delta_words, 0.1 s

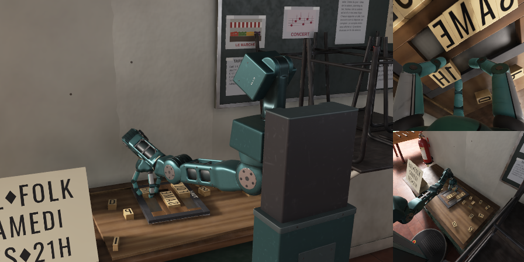R -186 716 1576, 3 99 -10, -65 -6 -76, 54, tips 0 -37 152, 28 16 151, -32 18 152. Base. Camera 765, 0 28 96, 100 -1 0

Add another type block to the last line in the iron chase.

R down 1 tipaway 0 open 4t500499500i501500500m498501500 B500500500
